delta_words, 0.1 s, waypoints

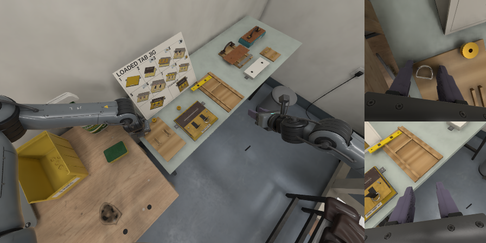R 341 561 301, -10 71 70, 99 0 14, 40. L -210 707 263, -5 98 20, 96 0 26, 44. Base. Camera 1551, 0 91 41, 100 0 0

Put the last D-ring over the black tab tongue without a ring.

R right 0 tipaway 0 L up 1 close 40 B500500500
